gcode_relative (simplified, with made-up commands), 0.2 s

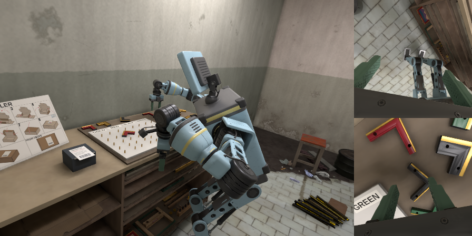R 471 -521 955, 0 -1 -100, -86 -51 0, 52. L 371 382 1043, 1 -26 -97, 0 -97 26, 110. Base. Camera 367 1129 1486, -5 -94 -34, -99 1 11

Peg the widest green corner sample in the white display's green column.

T1 G91 G1 X-17.6 Y-43.9 Z-2.8 A0.2 B-0.1 C-7.5 S52.3
